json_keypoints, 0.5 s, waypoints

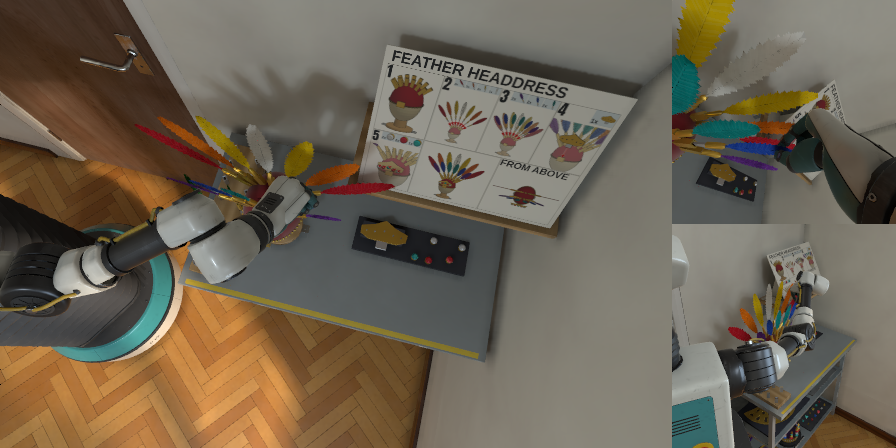R 622 -617 411, 42 -26 -87, 86 41 30, 0, tips 16 41 124, 18 54 125, 7 45 63, -10 43 56, -22 42 51. Base. Camera 467 -831 1171, 21 19 -96, 69 -72 1
{"arm": {"points": [571.9, -586.5, 516.0, 613.6, -621.4, 408.5, 630.9, -613.3, 414.4], "thumb": [16.0, 41.4, 124.4], "index": [17.6, 54.2, 125.5], "middle": [6.5, 45.0, 63.0], "ring": [-10.4, 42.7, 55.9], "little": [-22.0, 42.0, 50.7]}, "base": [0.0, 0.0, 0.000]}

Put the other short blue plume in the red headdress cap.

{"arm": {"points": [570.2, -581.2, 503.5, 611.2, -616.2, 395.8, 628.7, -608.5, 401.8], "thumb": [18.1, 52.9, 120.3], "index": [18.3, 43.4, 121.3], "ring": [-10.6, 43.0, 55.9], "little": [-21.6, 42.0, 50.6]}, "base": [0.0, -0.2, 0.000]}
